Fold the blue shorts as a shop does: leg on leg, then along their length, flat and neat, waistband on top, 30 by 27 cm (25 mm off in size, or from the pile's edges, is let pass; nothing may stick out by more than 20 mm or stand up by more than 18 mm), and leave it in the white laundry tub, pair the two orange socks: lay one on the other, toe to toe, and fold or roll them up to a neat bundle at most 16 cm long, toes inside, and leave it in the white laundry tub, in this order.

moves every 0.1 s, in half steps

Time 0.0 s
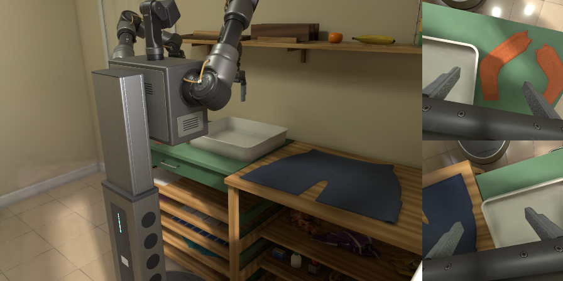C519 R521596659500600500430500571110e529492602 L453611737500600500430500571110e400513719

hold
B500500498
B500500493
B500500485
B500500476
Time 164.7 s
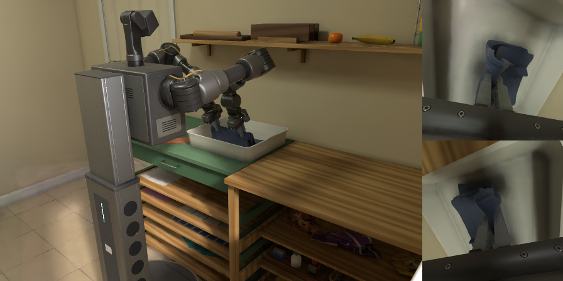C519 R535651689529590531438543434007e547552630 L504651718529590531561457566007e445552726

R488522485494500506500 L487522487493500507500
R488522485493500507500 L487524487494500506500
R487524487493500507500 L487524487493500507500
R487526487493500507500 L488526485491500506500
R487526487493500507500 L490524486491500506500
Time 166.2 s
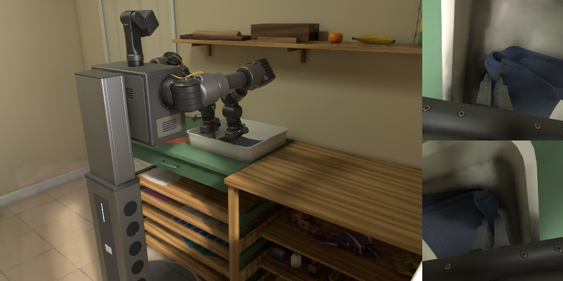C519 R528667681514598515433520428007e548563631 L497667710514598515567480571007e446564727

L498504499
L498500499
hold
hold
R500500500500500500505 L500498500500500500505
R500500500500500500507 L500498500500500500507
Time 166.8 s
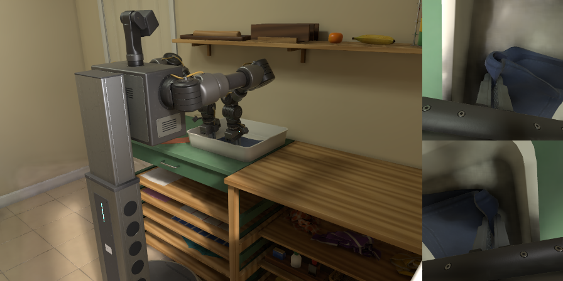C519 R528668681513598514433519428009e547563632 L497668710513598514567481572009e446565727

hold
R499496497500500500510 L500496500500500500510
R499494497 L498494499
R498490499500500500506 L498490499500500500506
R498488499 L497488498
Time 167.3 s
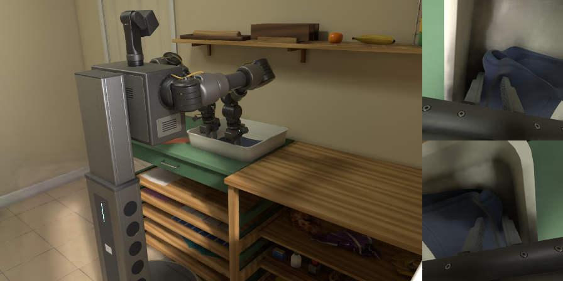C519 R528667681513598514433519428030e548563631 L497667710513598514567481572030e446564727

R497484498 L496486495
R496482495499500502500 L494482494499500502500
R494478494498500503504 L496478495498500503504
R496474495495500504500 L496472495496500502500
R498468496 L498468496496500502500
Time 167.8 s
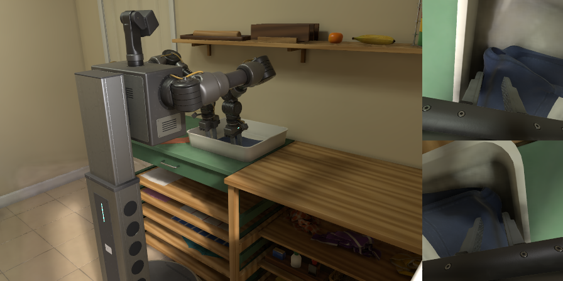C519 R527663680512598513433518428034e548559630 L496663709512598513567482572034e445560728

R498462499496500502500 L498464499495500504500
R501458503495500504506 L501458503495500504506e498466496
R507452507494500506500 L507450507495500504500
R511446512494500506504 L511446512494500506504
R516444520493500507500 L517444518493500507500
